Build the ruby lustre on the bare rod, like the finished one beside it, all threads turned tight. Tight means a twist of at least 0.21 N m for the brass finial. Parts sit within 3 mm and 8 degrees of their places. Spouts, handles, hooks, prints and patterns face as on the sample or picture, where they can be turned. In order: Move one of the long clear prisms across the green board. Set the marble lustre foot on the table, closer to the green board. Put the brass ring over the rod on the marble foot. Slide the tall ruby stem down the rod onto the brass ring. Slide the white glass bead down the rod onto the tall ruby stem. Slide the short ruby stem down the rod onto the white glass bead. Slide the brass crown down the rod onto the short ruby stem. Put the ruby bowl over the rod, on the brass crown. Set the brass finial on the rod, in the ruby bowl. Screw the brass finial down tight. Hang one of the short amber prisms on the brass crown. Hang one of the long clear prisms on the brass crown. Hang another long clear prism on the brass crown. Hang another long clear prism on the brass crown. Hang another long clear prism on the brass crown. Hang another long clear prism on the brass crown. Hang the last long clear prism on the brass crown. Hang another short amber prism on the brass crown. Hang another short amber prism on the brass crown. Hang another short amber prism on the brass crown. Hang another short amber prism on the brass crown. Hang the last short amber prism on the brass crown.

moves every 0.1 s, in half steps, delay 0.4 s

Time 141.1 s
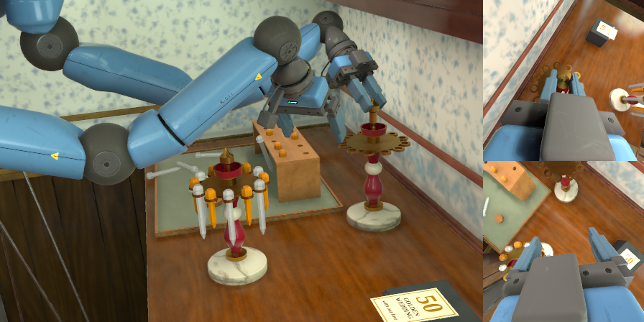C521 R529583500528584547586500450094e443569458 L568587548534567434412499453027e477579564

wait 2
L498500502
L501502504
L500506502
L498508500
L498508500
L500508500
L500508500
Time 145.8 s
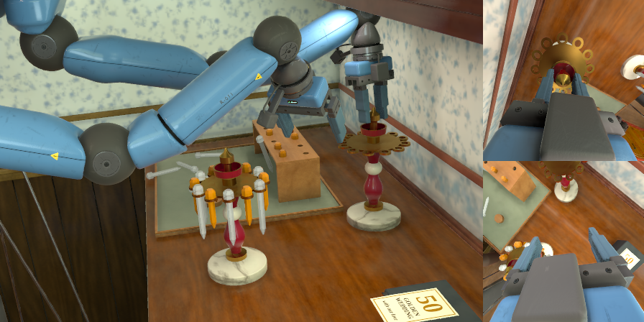C521 R529583500528584547586500450094e443569458 L567594550505599490412500453038e488560549

L500498500500496500500
L500500500500478500500
L500500500500454500500
L500500500500428500500
L500498500500406500500
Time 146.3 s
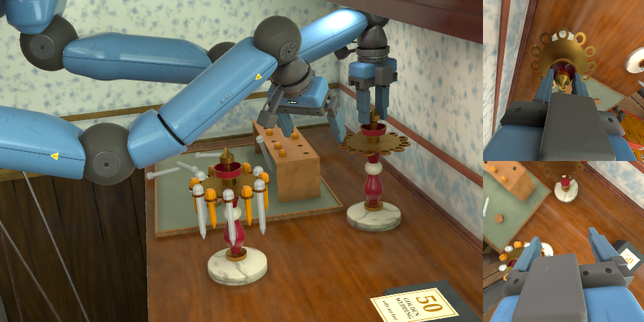C521 R529583500528584547586500450094e443569458 L567595550500600500412500453038e489556546

L498498500500398500500
L498498500500396500500
L500500500500394500500
L500498500500394500500
L498498500500396500500
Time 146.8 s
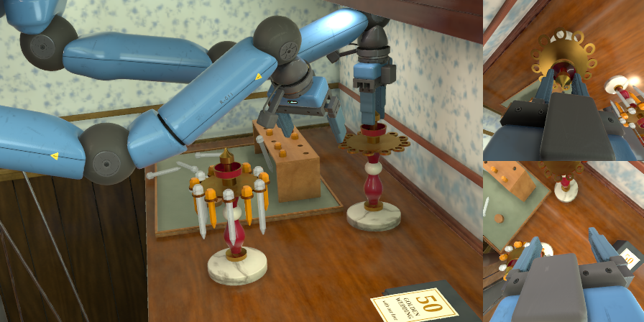C521 R529583500528584547586500450094e443569458 L567595550500600500448500415038e489556546

L498500500500396500500
L500500500500396500500
L500498500500394500500
L500498500500394500500
L500500500500396500500
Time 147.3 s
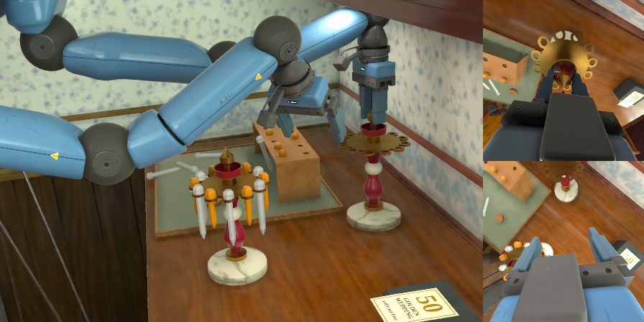C521 R529583500528584547586500450094e443569458 L567594551500600500544500410038e489556546

L498498500500396500500
L498498500500396500500
L500500500500396500500
L500500500500394500500
L500498500500394500500
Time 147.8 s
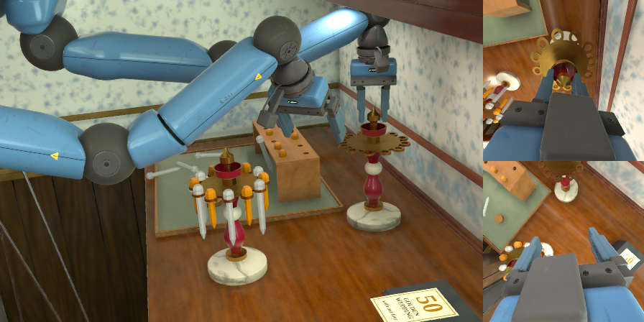C521 R529583500528584547586500450094e443569458 L567595551500600500599500489038e489555546

L498498500500400500500
L498500498500418500500
L500500498500440500500
L500498500500468500500
hold
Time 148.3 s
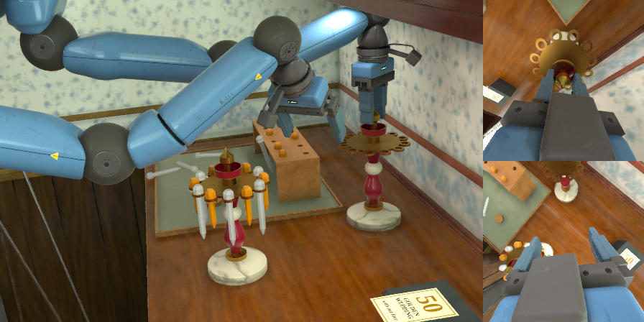C521 R529583500528584547586500450094e443569458 L567594551500600500562500579038e490555546

hold
L500500500500500500474
hold
hold
hold
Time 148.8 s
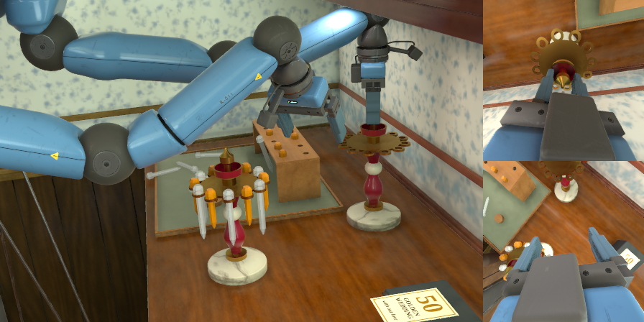C521 R529583500528584547586500450094e443569458 L567594551500600500520500598038e489556546

hold
hold
hold
hold
L498498500502524500500
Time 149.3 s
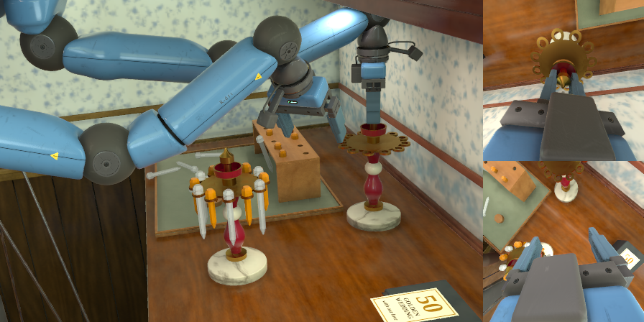C521 R529583500528584547586500450094e443569458 L567595550500600500520500598027e489556546

L498498500502550500500
L498498500500576500500
L498498500500596500500
L498498500500604500500
L498498500500608498500
L498498500500608498500
L498498500500608500500
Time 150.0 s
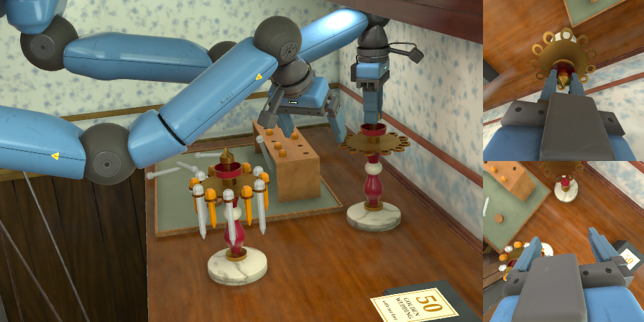C521 R529583500527584547586500450094e443569458 L567595551500600500552500585027e489556546

L498498500500608500500
L498498498500606500500
R498498500 L498498498500606500500
L496498499500608500500
L496498501500608500500
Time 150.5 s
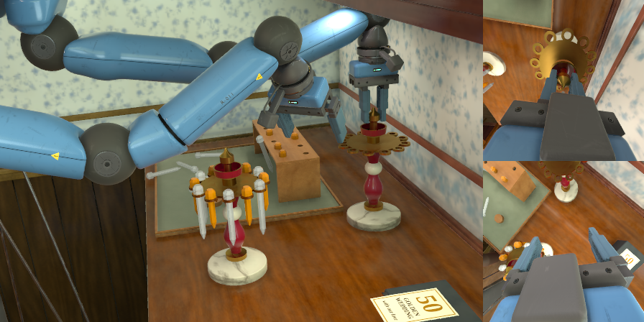C521 R529583500527584547586500450094e443569458 L567595551500600500600500500027e489556546

L496498501500608500500
L496498501500608500500
L496498501500606500500
L496498501500606500500
L496498501500608500500
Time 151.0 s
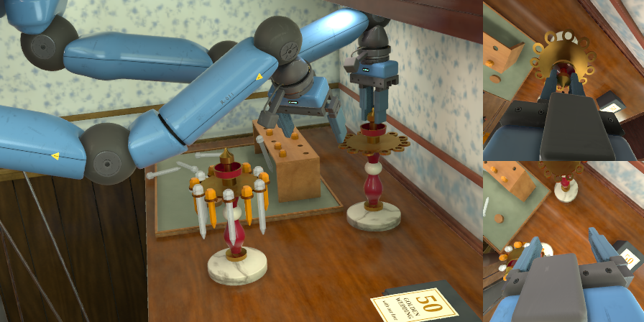C521 R529583500527584547586500450094e443569458 L567595551500600500552500414027e489555546

L496498501500608500500
L496498501500608500500
L496498503500606500500
L496498503500606500500
L496498503500608500500
